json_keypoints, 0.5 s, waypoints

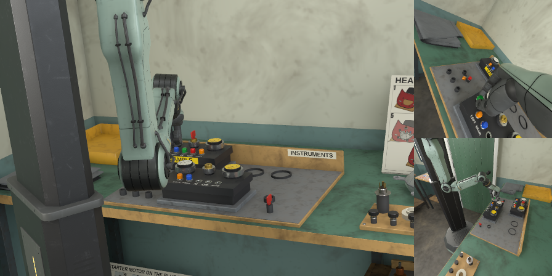R 325 389 140, 0 1 -100, 44 90 1, 2, tips 20 41 148, 21 71 150, 8 53 76, -13 51 68. Base. Camera -476 -1279 747, 47 83 -29, 85 -51 -9
{"arm": {"points": [324.3, 387.9, 259.9, 319.7, 379.3, 139.8, 329.4, 399.0, 140.0], "thumb": [19.7, 41.2, 148.0], "index": [21.3, 71.0, 149.8], "middle": [8.3, 53.5, 76.4], "ring": [-13.3, 50.6, 68.3]}, "base": [0.0, 0.0, 0.000]}

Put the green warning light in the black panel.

{"arm": {"points": [373.2, 307.9, 253.2, 369.0, 298.9, 133.1, 378.1, 317.1, 133.2], "thumb": [20.1, 51.1, 145.0], "index": [23.2, 61.6, 146.7], "middle": [8.3, 53.4, 76.3], "ring": [-13.3, 51.3, 67.6]}}
